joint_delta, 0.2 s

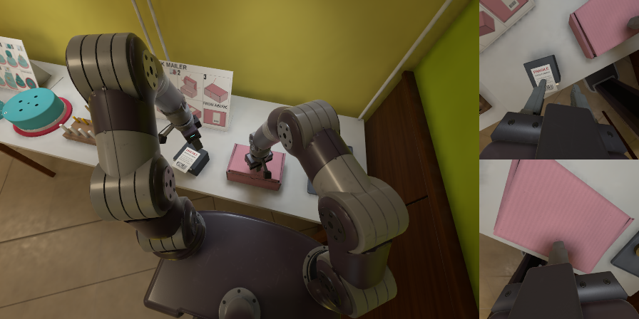R joints -36 34 38 82 -8 22 2, 404 47 117, 8 0 -100, 66 -75 6, 0. L joints 21 7 32 110 13 25 -74, 386 291 245, 14 -5 -99, -66 -75 -6, 50. Torso joints 798. Base. Camera 7 19 857, 49 13 -86, 26 -97 0

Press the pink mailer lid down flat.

R497520509490493480510501 L500500500500500501500500 B500500500
